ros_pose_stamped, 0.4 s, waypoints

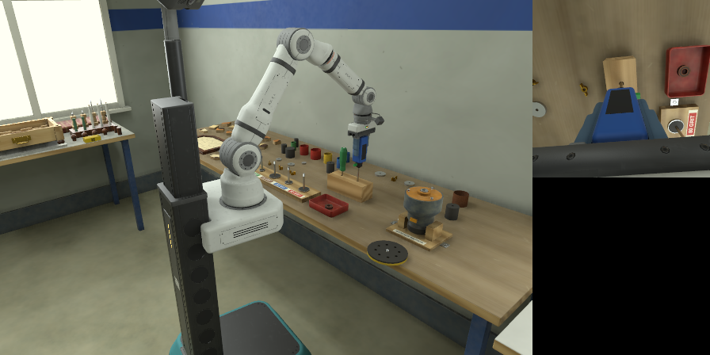R 591 3 962, 0 0 -100, -99 -14 0, 42. Base. Camera -445 -1104 1484, 44 81 -39, 87 -49 -4
pose: {position: {x: 0.5907, y: 0.0033, z: 0.9618}, orientation: {x: -0.756, y: 0.654, z: 0.001, w: 0.001}}
gripper: {position: 0.0419}
base: {forward: 0.0000, left: 0.0000, turn_left: 0.000}

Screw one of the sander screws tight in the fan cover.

pose: {position: {x: 0.5902, y: 0.0014, z: 1.0845}, orientation: {x: -0.759, y: 0.651, z: 0.000, w: 0.001}}
gripper: {position: 0.0319}
base: {forward: 0.0000, left: 0.0000, turn_left: -0.001}
